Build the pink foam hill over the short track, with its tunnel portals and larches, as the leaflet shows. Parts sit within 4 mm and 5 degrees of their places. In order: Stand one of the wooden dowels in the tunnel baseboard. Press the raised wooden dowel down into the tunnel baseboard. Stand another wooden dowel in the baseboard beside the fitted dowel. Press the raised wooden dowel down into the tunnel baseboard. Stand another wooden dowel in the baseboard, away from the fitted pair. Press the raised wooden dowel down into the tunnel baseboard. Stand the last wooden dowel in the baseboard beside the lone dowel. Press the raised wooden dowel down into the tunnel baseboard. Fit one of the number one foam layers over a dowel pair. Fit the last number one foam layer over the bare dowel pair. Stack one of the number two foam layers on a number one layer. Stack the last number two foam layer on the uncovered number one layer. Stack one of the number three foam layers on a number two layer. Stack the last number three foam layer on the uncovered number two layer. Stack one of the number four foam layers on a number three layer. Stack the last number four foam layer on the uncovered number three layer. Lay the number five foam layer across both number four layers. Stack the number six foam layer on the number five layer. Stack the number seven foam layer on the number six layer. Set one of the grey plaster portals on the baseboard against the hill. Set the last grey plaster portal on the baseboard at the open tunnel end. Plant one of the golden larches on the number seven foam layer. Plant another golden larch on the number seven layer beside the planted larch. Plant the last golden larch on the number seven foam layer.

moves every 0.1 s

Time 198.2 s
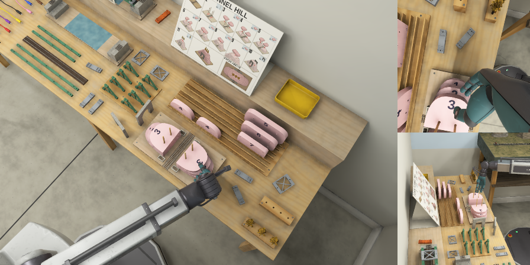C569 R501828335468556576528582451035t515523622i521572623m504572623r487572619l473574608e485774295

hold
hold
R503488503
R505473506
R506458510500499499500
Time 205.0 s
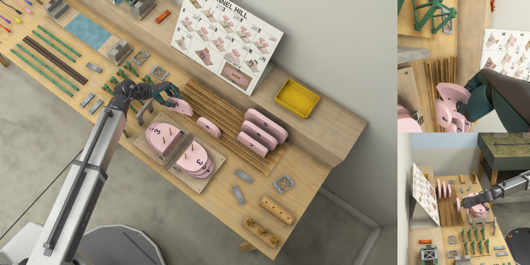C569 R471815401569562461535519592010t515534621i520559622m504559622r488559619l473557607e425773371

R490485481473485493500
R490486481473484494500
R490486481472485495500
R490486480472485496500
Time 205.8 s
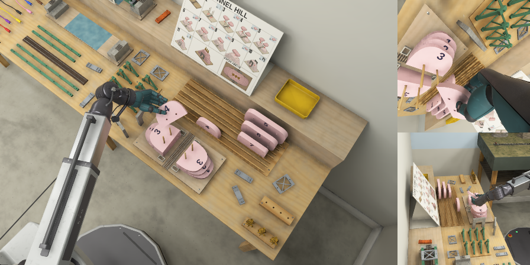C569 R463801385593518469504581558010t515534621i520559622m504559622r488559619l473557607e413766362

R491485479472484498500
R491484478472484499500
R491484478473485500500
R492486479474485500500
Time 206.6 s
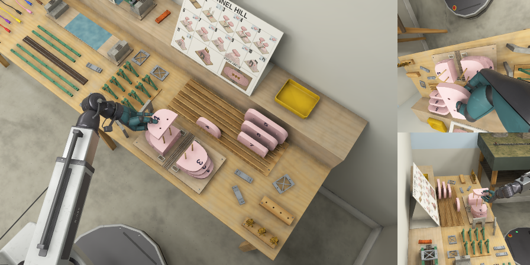C569 R456797370600506502495600492010t515534621i520559622m504559622r488559619l473557607e405765350

R501530500
R502526500500500500500
R502516500
hold
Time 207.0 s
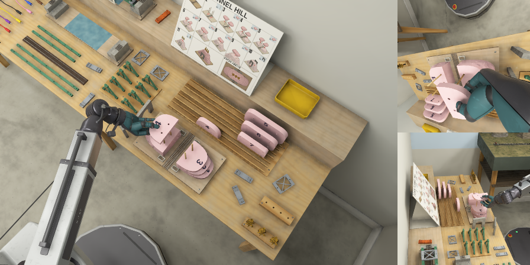C569 R456807370600505503495600491010t515534621i520559622m504559622r488559619l473557607e405774350

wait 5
R502500500
hold
hold
hold
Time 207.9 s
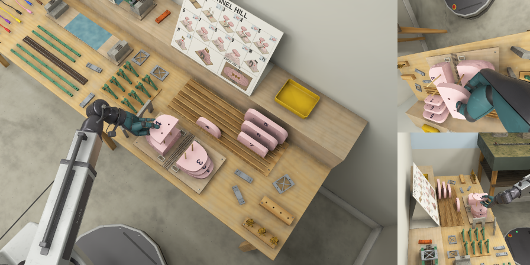C569 R457807370600505503495599491010t515534621i520559622m504559622r488559619l473557607e405774350

R501506499503500500500
R502510499505500501500
R502509499
R502507500
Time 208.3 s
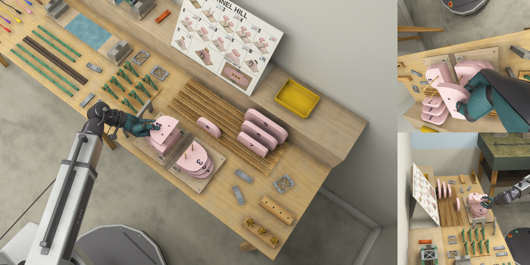C569 R457810370600506503494600496010t515534621i520559622m504559622r488559619l473557607e406776349

R501507500500501500500
R501507501500502500500
R501508502500503500500
R500508502500503500500
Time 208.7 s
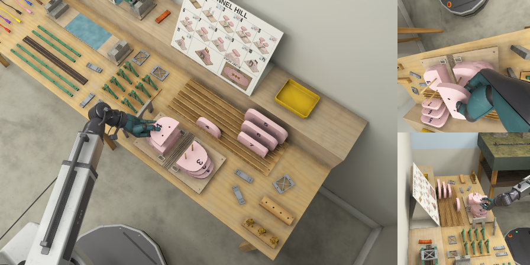C569 R457813370600506501494600496010t515534621i520559622m504559622r488559619l473557607e406779350

R500507501500503500500
R501505501
R501502501500501501500
R501501500
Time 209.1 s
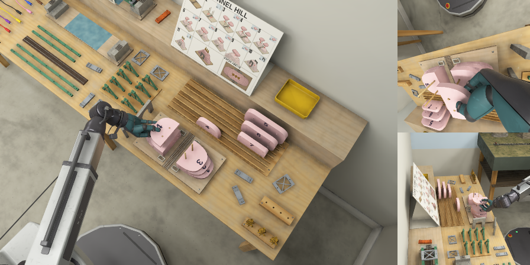C569 R456816370600506497494600496010t515534621i520559622m504559622r488559619l473557607e406781352

hold
Rm501496498r500498500
hold
hold
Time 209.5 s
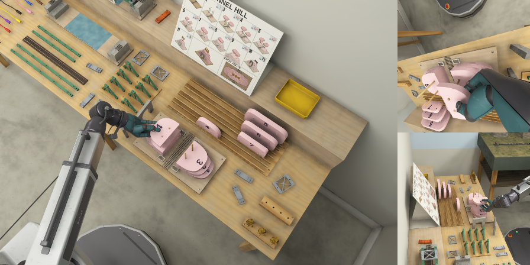C569 R456816370600506497494600496010t515534621i520559622m504559622r488559619l473557607e406781352

R501499500t501507498i500495499m500498500r500499500
R501498500t499500500i500501500m499500500r500501500
R501498500t500499500m499501500l500501500
R501498500m500501500r500502500
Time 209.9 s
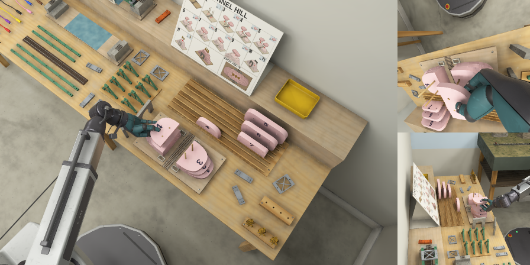C569 R456815370600506497494600496013t515532622i521560622m504560622r487560619l473557607e406780352

Rt500500499i500501500m500501500r500502500l500502500
Ri500501500m500502500r500502500l500502500
R502503500t500496500i500505500m500506500r500505500l500506500
R502506500t500491500i500512500m500510500r500510500l499512500
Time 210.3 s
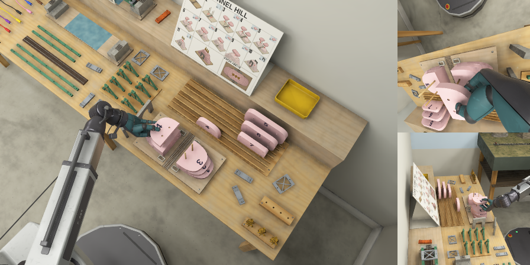C569 R456815370600506497494600496017t515531621i521563623m504563622r487562619l473560608e406780352

R501510500t500491500i500513499r500510500l499514500
R501512500500500501500t500495500i500507500
R502509500500500507500i500501500
R504504500501500514500
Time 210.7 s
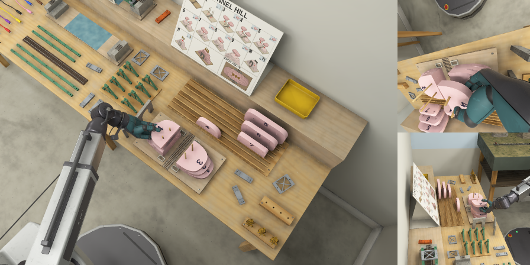C569 R456819370599510497490599496034t515523622i521573623m504570622r487572619l472574608e407782352

R504503500501500517500m500502500
R503503500501500518500
R500503500501500519500m500502501
R498502500501500518500
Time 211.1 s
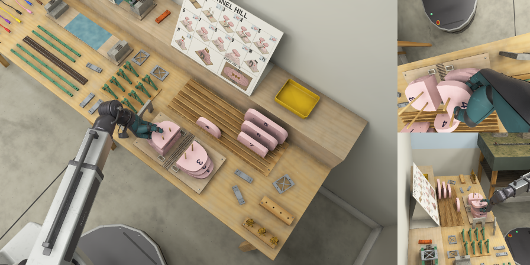C569 R457822370593535497464593497035t515523622i520572623m504572623r487572619l472574608e415775352

R494501500501500518500m500500501
R489501501501500516500m500499500
R485500501500500510500
R483500500
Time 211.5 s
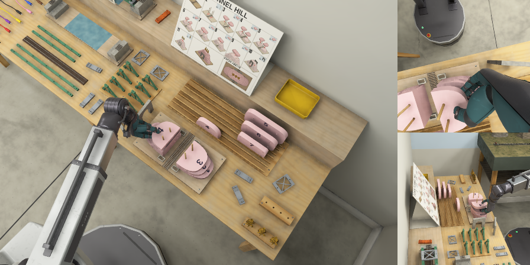C569 R451823371584555498445584498035t515523622i520572623m504572623r487572619l472574608e419770352

R489500500
hold
hold
hold
hold
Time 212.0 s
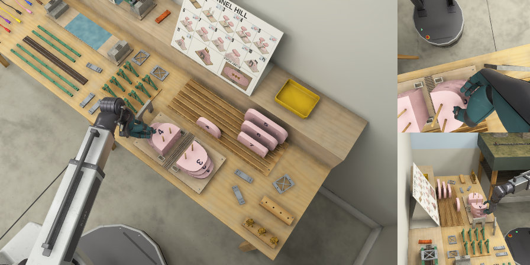C569 R448823370584555497445583498034t515523622i520572623m504572623r487572619l472574608e417770352

R501485500
R502470500501501501500
R507457501504505503500
R514454503507510505500
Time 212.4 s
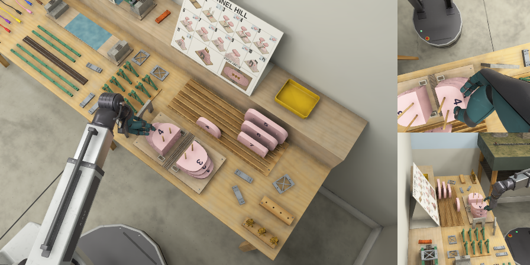C569 R449812371582557496443582501034t515523622i520572623m504572623r487572619l472574608e419760352

R524471506512518509500
R532494509516526512500
R537505510517529513500
R536507509517530514500
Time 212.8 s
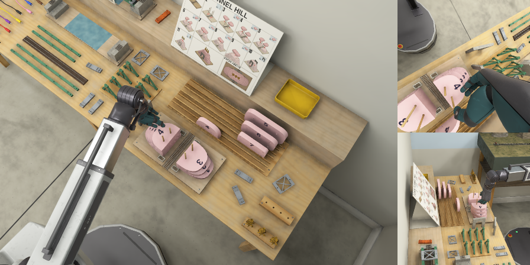C569 R460806374568571484438569538034t515523622i520572623m504572623r487572619l472574608e436752351

R535507507517530515500
R535508506517530515500
R534508506516530515500
R534508506516530515500
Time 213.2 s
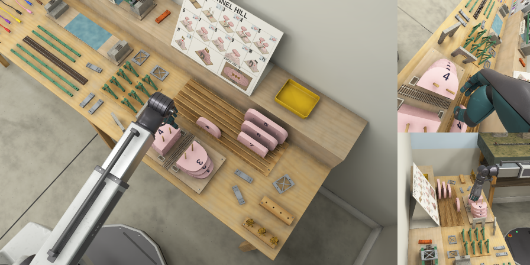C569 R473810377541588478452542577034t515523622i520572623m504572623r487572619l472574608e457754347

R533508505515529516500
R533508504515529516500
R533508505515530517500
R532509504514530517500
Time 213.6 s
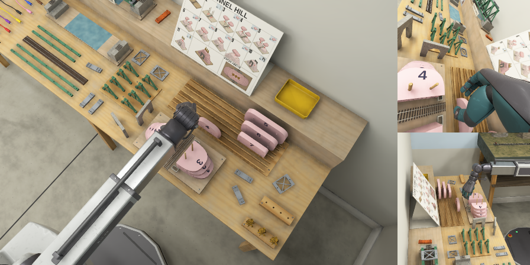C569 R486814380510599487484514598034t515523622i520572623m504572623r487572619l472574608e474760340

R532510504514529517500
R532510503514529518500
R531510503515529518500
R530510503515528518500
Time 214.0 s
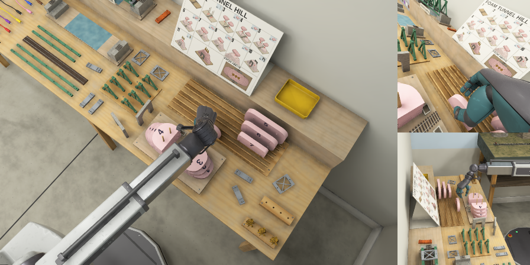C569 R498818382482598510526496596034t515523622i520572623m504572623r487572619l472574608e487769332

R528510502514528518500
R526511502513526517500
R519514502509518512500
R510517501505510507500
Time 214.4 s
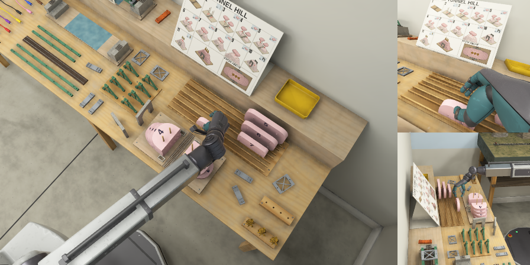C569 R508822384467588535560490580034t515523622i520572623m504572623r487572619l472574608e493779326

R504512500502505502500
R501505500501502500500
hold
hold
hold
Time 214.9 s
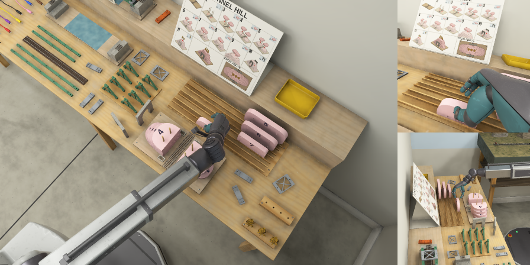C569 R509825385467586539563490577034t515523622i520572623m504572623r487572619l472574608e493783325

hold
hold
hold
R500500500
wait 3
R501510500t500503501i501499501m500496500r500497500l500498500
R501520500t500504501i501498501m500494500r500495500l500496500
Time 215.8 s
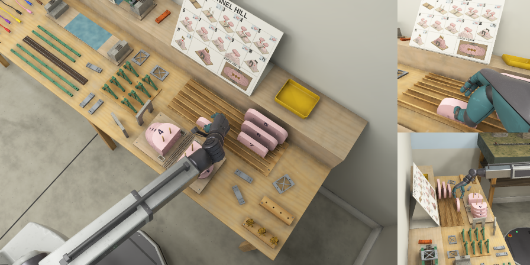C569 R509827385467586539563490577034t515523622i521572623m504571623r487572619l472574608e493784325

R501524500t500505500i500496500m500494500
R500521499t500506500i500493500m500494500r500495500l500495500
R500513499t500505500i500491500m500494500r500495500l500495500
Rt500505500m500494500r500495500l500495500
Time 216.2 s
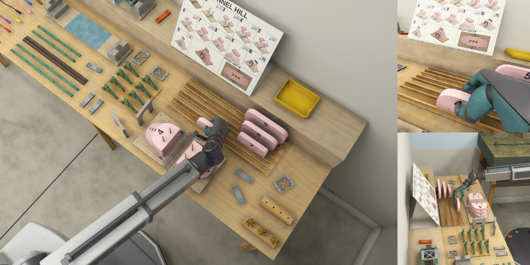C569 R508835384467586539563490577020t515530622i521566623m504564623r487565619l472568608e493791325

Rt500505500i500494499m500496500r500495500l500495500
Rt500501499i500499500m500498499r500495500l500495500
Rt501508497i500497499m500497498r500494500l500494500
Rt501514495i499495499m500496498r500498499l500495500
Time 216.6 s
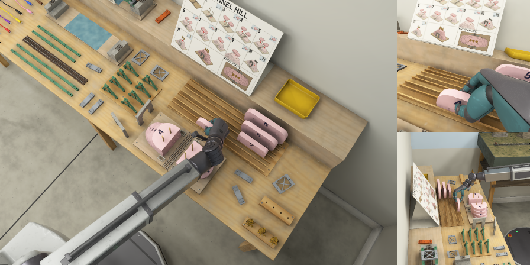C569 R508835384467586539563490577017t515530622i521562623m504561623r487561620l472562608e493791325

Rt502519493i499492498m500495498r500497499l500497500
R501500500r501497499l501497500
Rt501516494i500492498m501495498r501498499l501497500
Rr501498499
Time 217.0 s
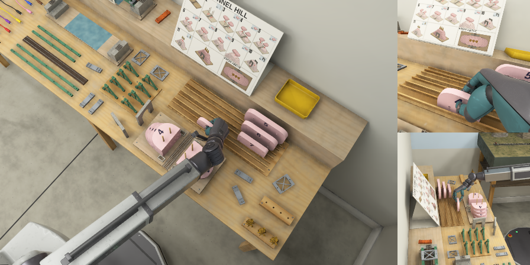C569 R509835384467586539563490577011t516534621i521560622m504560622r488560619l472559608e493791325

Rt501514495i500492498r500498499
Rr500499500
hold
hold
R500486500
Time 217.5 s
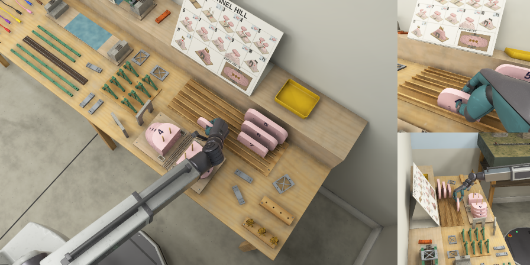C569 R509835384467586539563490577010t516534621i521560622m504559622r488559619l472558608e493791325

R500469500
R500452499
R500441498500501502500t500515495i499491498m500495499r500499500l500499500
R499437494500504508500
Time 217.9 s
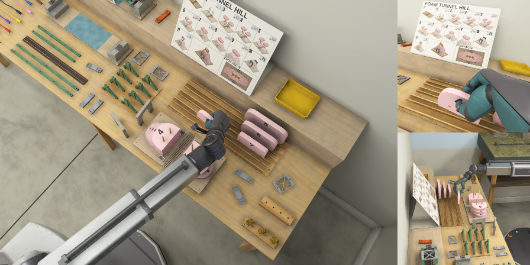C569 R508813384466585539565492576010t516534622i521559622m504559622r488559619l472558608e492775325

R498443490501508514500
R496463484501512521500
R495484480501514526500r500498499l500499500
R495494478501515529500
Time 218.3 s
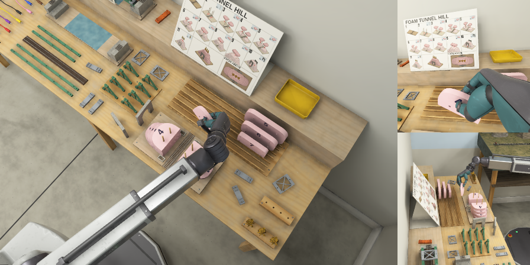C569 R506799377448571548577514562009t515534622i520559622m504558623r488558619l472557608e493762318

R495496477500516529500
R493496477499516529500
R493496477499516529500
R493495478498516528500
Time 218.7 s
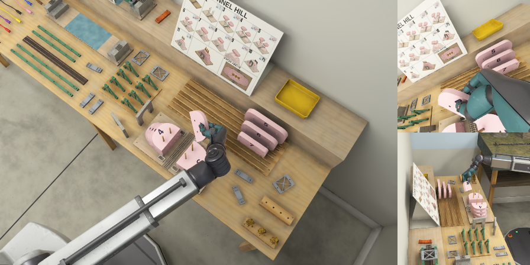C569 R502796367437546562577548542009t515534622i520559622m504558623r488558619l472557607e493762308

R493496477497516528500
R492496477497516529500
R492495476497516529500
R492495476496516528500
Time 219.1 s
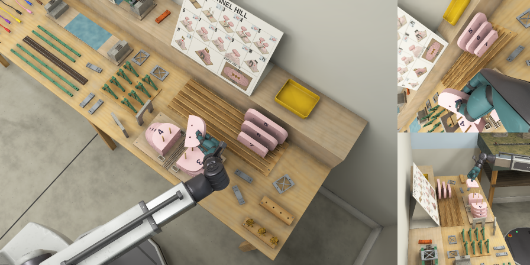C569 R499794359438525574561575525009t515534622i520559622m504558623r488558619l472557607e491762299

R492495477495516528500
R492495478494516528500
R491496478494515528500
R492505479494514525500
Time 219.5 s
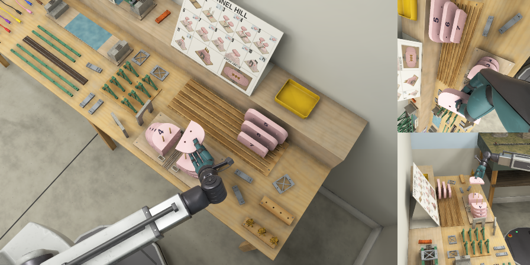C569 R495791348453508588524597505009t515534622i520559622m504558623r488558619l472557607e488761290

R493516483495512521500t500515494i500493498m500497499r500500501l500499500
R497527490497507513500
R500532497
R501532500t499515494r500497499
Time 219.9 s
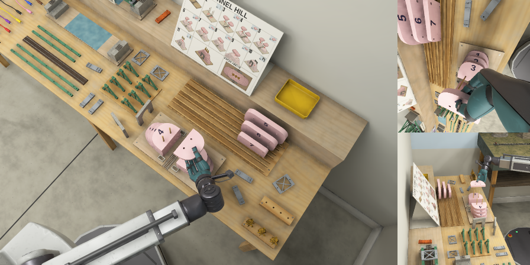C569 R494802344460504592509600500009t515534622i521559622m504558623r488558620l472556607e487769285

R501527500
R501516500
hold
hold
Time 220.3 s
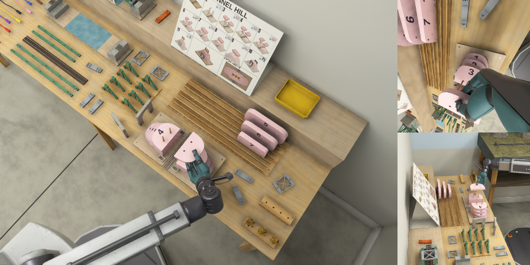C569 R494808344460504592509600500009t515534622i521559622m504558623r487557619l472556607e487775285

hold
hold
R501503502500501501500
R502507502500502501500
R502508502
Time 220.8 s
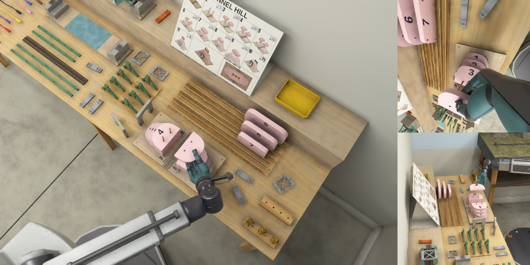C569 R494809345461504592509600499009t515534622i521559622m504558623r487557619l472556607e487776285

R501507501500501500500
R501506501
R501506500
R501507500
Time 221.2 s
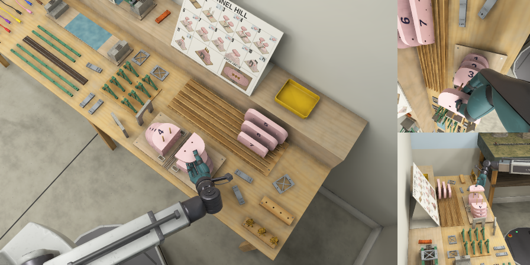C569 R495812345462504592508600499009t515534622i521559622m504558623r487557619l472556607e487778286

R500507500
R500508501
R500508501
R501507500
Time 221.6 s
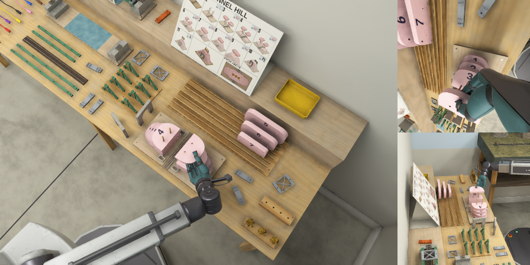C569 R494815345462504592509600499009t515534622i521559622m504558623r487557619l472556607e487781286

R501505500
hold
hold
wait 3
Rt499508498i500496499m500499500r500499500
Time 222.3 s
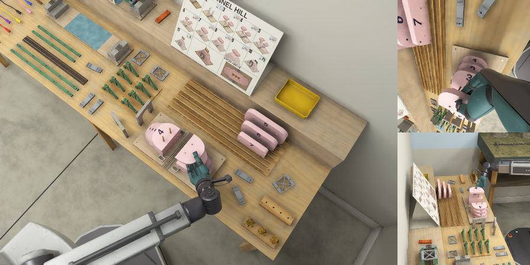C569 R495816345462504592509600499009t515534622i521559622m504558623r487557619l472556607e487782286

R500499500t500501500i500501500m500501500r500501500
Rt500499500l500501500
R501498501i500501500r500501500
Rt500500499m500501500r500501500l500502500
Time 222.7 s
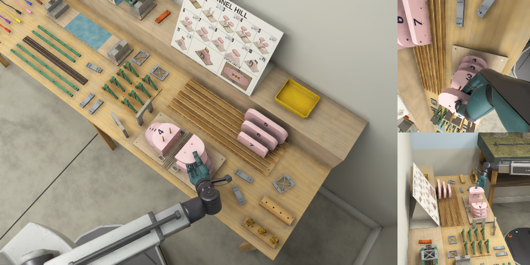C569 R495816345462504592509600499014t515531622i521560622m504560623r487558619l472557608e487782286

Rt500500499i500501500m500501500r500501500l500502500
R500503500t500497499i500505500m500506499r500505500l501504500
R500507500t500493499i500510500m500509499r500510500l501508500
R501510500t500490500i500512500m500511500r500512500l500514500
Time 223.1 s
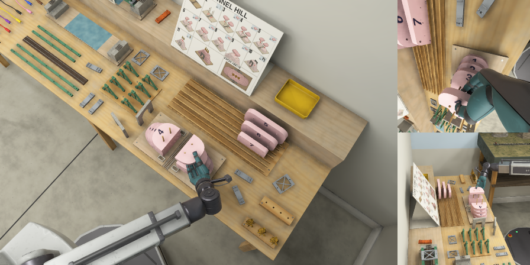C569 R494817345462504592509600499022t515528621i521565623m504565622r487563620l473561608e487783286

R501511500499500500500t500494500i500507500l499513500
R500508501493500497500l500508500
R499504503486500495500l500504500
R500502503483500493500t500501500l500501500
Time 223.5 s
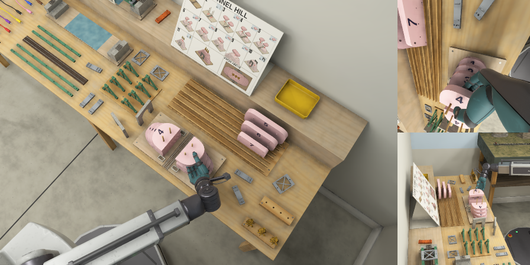C569 R494821345462515591512599489035t515522621i521572623m504571623r487572620l472574608e486781289

R500502502482500493500
R501503500482500493500
R501503498482500493500
R503503494482500493500
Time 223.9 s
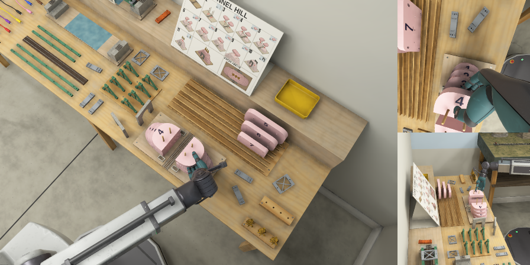C569 R495823345465542584523590464034t515523621i521572623m504572623r487572620l472574608e482774297

R505502490484500494500
R507500486490500496500
R507499484
R505500489
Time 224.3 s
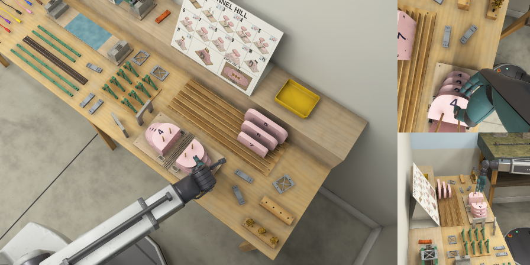C569 R497823339468557576529582451034t515523621i521572623m504572623r487572620l472574608e482770298

hold
hold
hold
hold
R504490502501498499500
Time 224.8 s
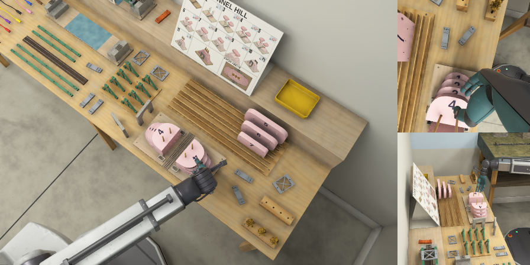C569 R497823338468556576528582451034t515523621i521572623m504572623r487572620l472574608e482770297

R508482505503495496500
R519485512508487491500
R530492519512479487500
R537496524514475483500
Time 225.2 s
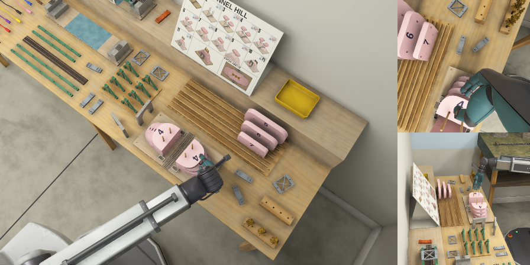C569 R504817342460553575546582466034t515523621i521572623m504572623r487572620l472574608e488767298

R538496526514474481500
R538495526513475479500
R539495526513477477500
R539495526512478475500
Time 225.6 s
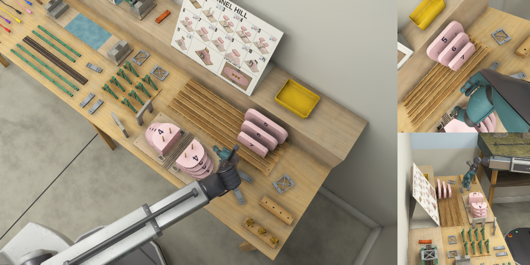C569 R520816353449552568574567504034t515523621i521572623m504572623r487572620l472574608e503770302

R539495527512479474500
R538495527510481473500
R538495527509482471500
R538494528508484470500
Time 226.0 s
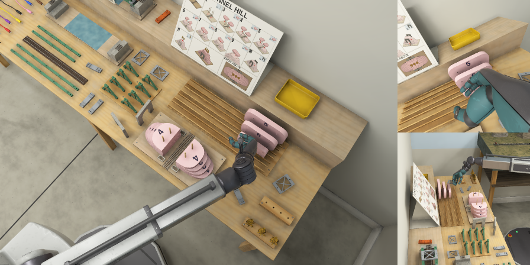C569 R536814365451563561587532537034t515523621i521572623m504572623r487572620l472574608e516773308

R539494528507485469500
R539494528505487467500
R538494528504489466500
R536493528502491467500
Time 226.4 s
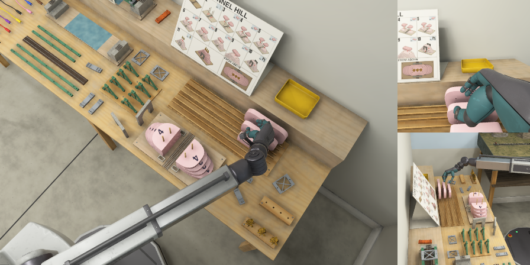C569 R553812377472577558581487557034t515523621i521572623m504572623r487572620l472574608e526776316

R533495526501493470500
R523504519500496478500
R513511510500499488500
R505509504501500495500
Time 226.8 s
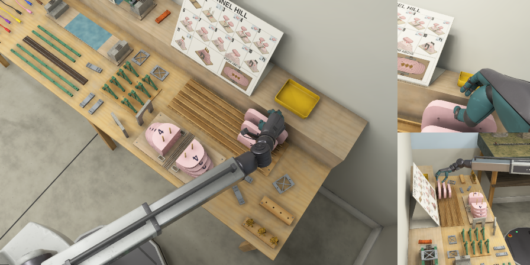C569 R564813385493582556569463562034t515523621i521572623m504572623r487572620l472574608e531780323

hold
hold
R500500500500500500500
hold
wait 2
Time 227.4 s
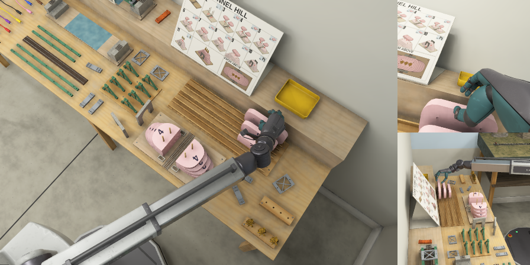C569 R564814385494582557568461562034t515523621i521572623m504572623r487572620l472574608e531781323

R501510500499500500500t500502500i500499500m500497500r500496500l500498500
R501520500t500504500i500498500m500495500r500494500l500496500
R501524500499499500500m500495500l500496500
R501522500t500503500i500498500m500495500r500494500l500495500
